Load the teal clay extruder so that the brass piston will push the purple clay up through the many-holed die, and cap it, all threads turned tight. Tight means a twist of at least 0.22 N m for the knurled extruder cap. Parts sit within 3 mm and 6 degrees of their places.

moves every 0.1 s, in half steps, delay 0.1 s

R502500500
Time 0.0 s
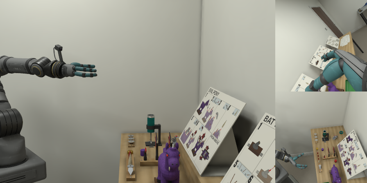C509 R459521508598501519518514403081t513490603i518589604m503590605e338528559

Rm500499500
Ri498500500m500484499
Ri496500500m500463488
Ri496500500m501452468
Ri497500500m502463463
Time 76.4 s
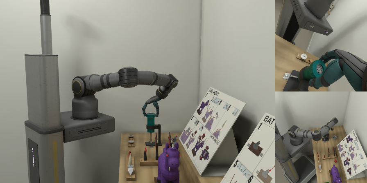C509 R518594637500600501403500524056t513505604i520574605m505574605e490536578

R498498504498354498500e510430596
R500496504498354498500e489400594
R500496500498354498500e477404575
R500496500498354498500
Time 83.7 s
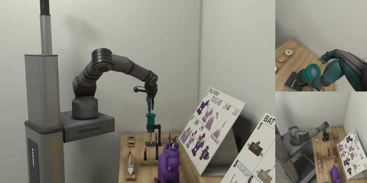C509 R516586637500600500516500599060t512503605i520575605m505575605e461516559

R481454492500462500500e506536481
R483464494498466500500
R485470496498470502500
R490476497500476502500
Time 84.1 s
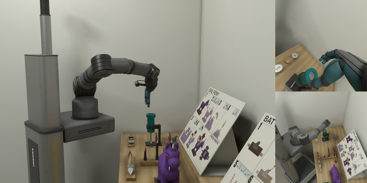C509 R513578635501600500495500600060t512503605i520575605m505575605e461521556

R494484499500484502500
R496492498500490500500
hold
hold
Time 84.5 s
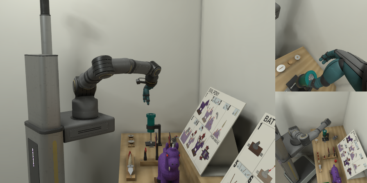C509 R512576635500600500486500599060t512503605i520575605m505575605e463523555

hold
hold
hold
hold
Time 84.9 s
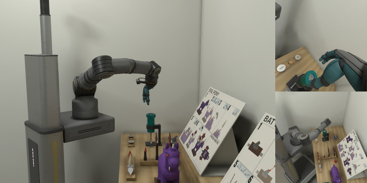C509 R512576635500600500485500599060t512503605i520575605m505575605e463523555

hold
hold
hold
hold
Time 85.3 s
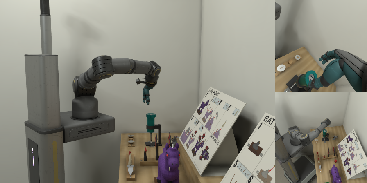C509 R512576635500600500485500599060t512503605i520575605m505575605e463523555

done
